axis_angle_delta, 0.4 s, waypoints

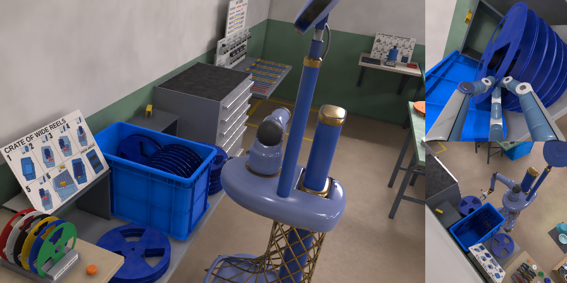R 338 -358 172, 98 1 -19, -19 1 -98, 4, tips 0 -10 148, 7 5 148, -9 6 147. Base. Camera -183 1425 1293, 29 -83 -47, -92 -37 10

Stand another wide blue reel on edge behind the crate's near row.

position: 0.0 -0.1 2.0; rotation: 0.02 1.00 0.00 1.0; gripper: 0.9; thumb: 0.0 2.2 -1.5; index: -2.8 -1.8 -2.3; middle: 2.8 -1.7 -2.2
base: 0.0 0.0 0.0
